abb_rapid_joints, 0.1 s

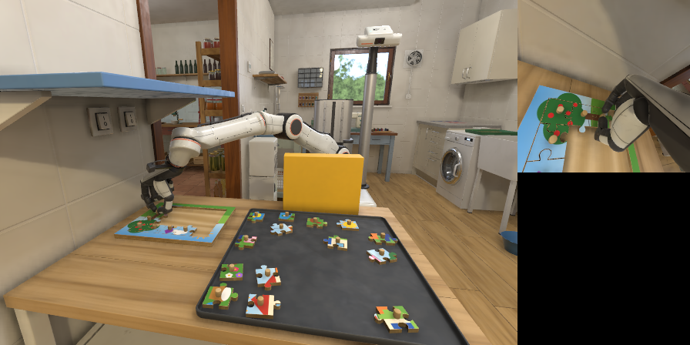R joints 41 56 43 -64 85 57, 570 -624 17, -2 -5 -100, -38 -92 5, 3, tips 24 48 154, 26 82 156, 9 64 89, -14 60 79, -31 59 72. Torso joints 360. Base. Camera 1303 -128 377, -95 -18 -26, -19 98 -1
MoveAbsJ [41.3,55.9,42.8,-64.4,84.6,56.6], vmax, fine, tool0;
g_MoveTo 3.4;
Set_thumb [24.2,48.4,154.0];
Set_index [26.0,82.0,156.2];
Set_middle [9.5,64.2,88.8];
Set_ring [-13.9,60.5,79.4];
Set_little [-30.9,59.1,71.9];
Set_torso [359.7];
Set_base [0.0,0.0,0.0];

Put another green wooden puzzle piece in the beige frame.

MoveAbsJ [41.3,54.4,43.0,-64.2,85.2,54.7], vmax, fine, tool0;
g_MoveTo 9.4;
Set_thumb [24.2,44.4,154.0];
Set_index [25.3,89.1,156.3];
Set_middle [9.5,61.2,98.8];
Set_ring [-13.9,58.4,84.4];
Set_little [-30.9,57.1,75.9];
Set_base [0.0,0.1,0.0];
